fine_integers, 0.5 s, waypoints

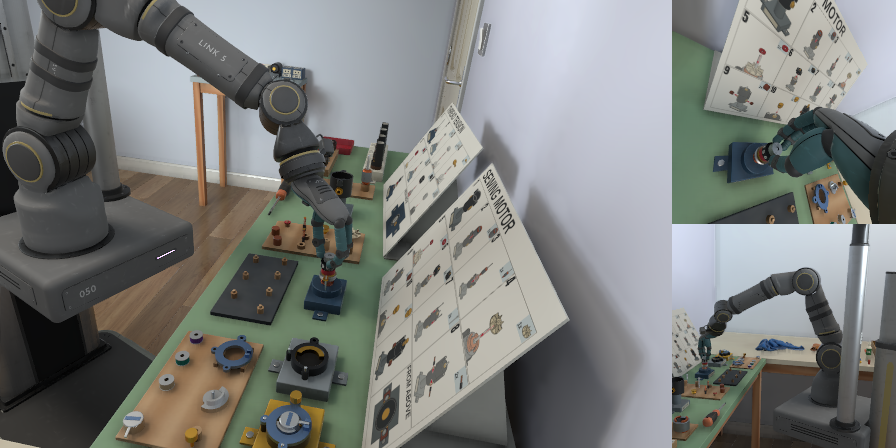R 532 120 79, 1 0 -100, 95 -31 1, 15, tips 11 26 104, 21 53 106, 6 54 106. Base. Camera 813 -361 411, -44 78 -45, 84 53 9
53176,11958,7878,25371,18501,149,1456,1096,2631,10399,2085,5279,10573,579,5414,10620,0,0,0

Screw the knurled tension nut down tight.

53101,11984,7839,25357,18529,13,3032,1196,1831,10399,2002,6064,10451,585,6101,10494,7,11,5
